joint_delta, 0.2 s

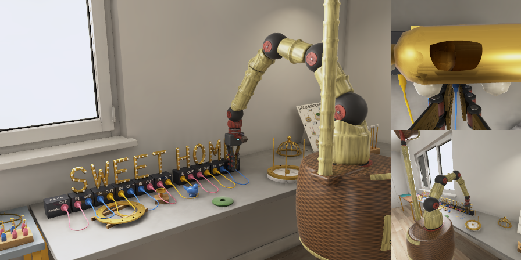R joints -4 34 33 79 0 30 3, 658 42 45, 5 0 -100, 1 -100 0, 10. Torso joints 244. Base. Camera -818 1194 671, 83 -52 -22, -54 -84 -3

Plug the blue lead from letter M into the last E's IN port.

R501508494488500506500490 B500500500
